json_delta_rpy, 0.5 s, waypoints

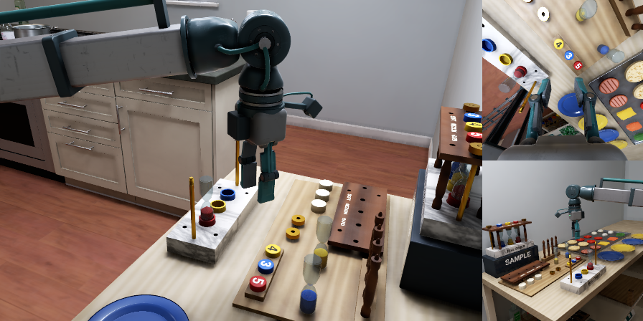R 730 299 177, -1 0 -100, 81 -59 0, 41. Base. Camera 936 -220 488, -37 82 -43, 91 42 1

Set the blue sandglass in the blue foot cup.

{"arm": {"position": {"x": 106.1, "y": -48.5, "z": -41.1}, "rotation": {"roll": 0.4, "pitch": -0.4, "yaw": 0.0}}, "base": {"forward": -0.7, "left": 0.0, "turn_left": 0.0}}
